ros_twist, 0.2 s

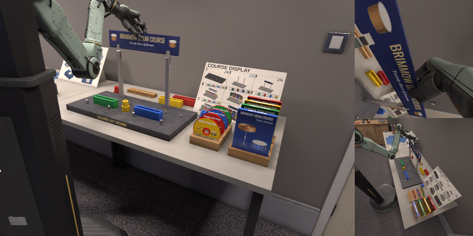R 571 -271 383, -29 -62 -73, 87 -48 6, 0, tips 19 44 148, 31 62 150, 7 64 149, -14 52 68. Base. Camera -652 -425 485, 91 -4 -41, -2 -100 4

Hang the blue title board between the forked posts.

twist: {linear: {x: 0.004, y: -0.002, z: -0.021}, angular: {x: -0.07, y: -0.08, z: 0.00}}
gripper: {position: 0.000}
thumb: {thumb_x: 0.000, thumb_y: 0.000, thumb_z: 0.000}
index: {index_x: 0.000, index_y: 0.000, index_z: 0.000}
middle: {middle_x: 0.000, middle_y: 0.000, middle_z: 0.000}
ring: {ring_x: 0.000, ring_y: 0.000, ring_z: 0.000}
cmd_vel: {linear: {x: 0.000, y: 0.000}, angular: {z: 0.00}}
